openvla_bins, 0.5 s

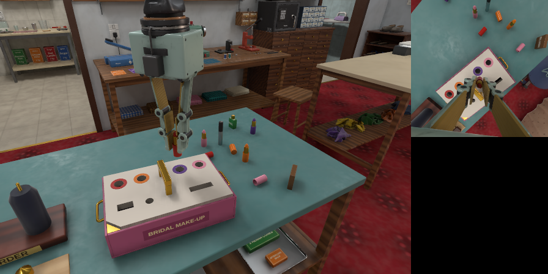R -70 8 575, 2 86 50, 90 20 -38, 19. Camera 478, 0 -86 -50

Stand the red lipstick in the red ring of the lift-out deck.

41 147 111 128 122 124 17
